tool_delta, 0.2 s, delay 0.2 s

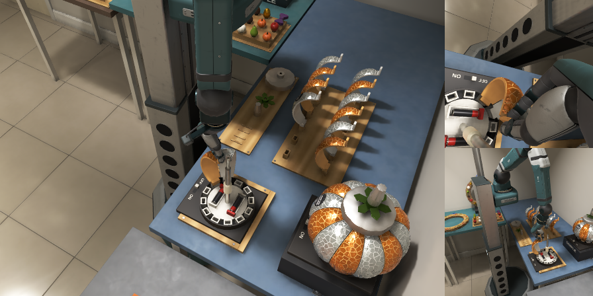R -10 795 585, 30 91 -28, -39 39 84, 0, tips 16 34 125, 17 51 125, 7 45 63. Base. Camera 978, 0 79 61, 100 0 0

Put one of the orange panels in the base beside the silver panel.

R501499506500500501500t502512497i501493497m500500500
